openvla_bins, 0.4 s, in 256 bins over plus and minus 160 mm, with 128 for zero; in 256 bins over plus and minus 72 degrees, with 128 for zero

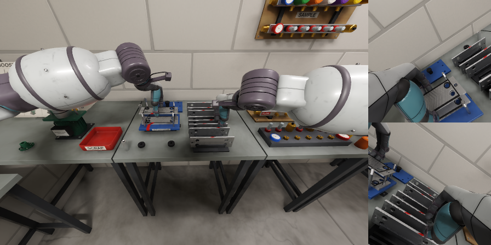R 158 -11 546, 0 68 73, -2 -73 68, 18, tips 21 38 153, 30 76 155, 6 77 154. L -124 -66 584, 1 79 61, 1 61 -79, 53, tips 22 -20 153, 30 -93 155, 6 -93 155. Base. Head -1 37. Camera 1230, 0 -79 -61

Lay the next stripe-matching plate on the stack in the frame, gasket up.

128 137 135 128 128 128 12 128 131 128 128 123 128 128 124 128 128 139 136 128 128 128 81 128 128 128 128 128 128 128 128 128 128 128 128 128 128
